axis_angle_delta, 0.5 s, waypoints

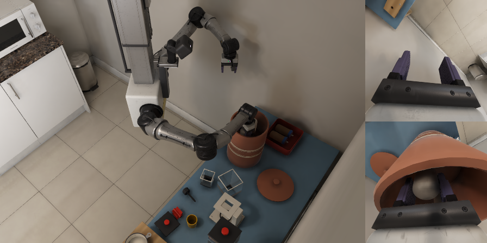R 562 -187 987, 0 0 -100, -51 86 0, 48. L 470 169 1129, 0 -1 -100, -100 1 0, 64. Base. Camera 360 -1265 2432, -8 62 -78, 100 7 -5

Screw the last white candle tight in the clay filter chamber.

right position: 0.1 0.0 0.0; rotation: 0.00 0.00 -1.00 67.3; gripper: 3.8
left position: 0.0 0.0 0.0
base: 0.0 0.0 0.0
